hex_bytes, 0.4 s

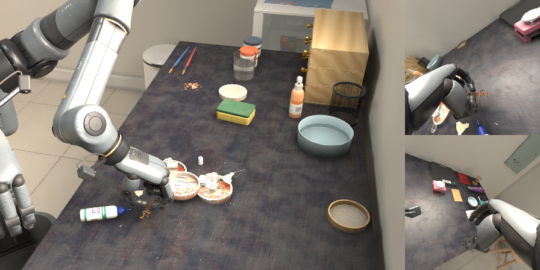R -282 492 502, 0 100 0, 52 0 -85, 43, tips 17 17 123, 26 77 125, 6 77 124, -15 78 121. L -103 650 675, 1 100 -1, -100 1 -9, 0, tips 17 -33 108, 25 -54 109, 6 -44 68, -13 -41 60. Camera 1437, 0 57 82, 100 0 0

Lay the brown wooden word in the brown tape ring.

8008008008008008008CB8008008008008008008008008008008008008037FE761800800800FF5800800800800800800800800800800800800
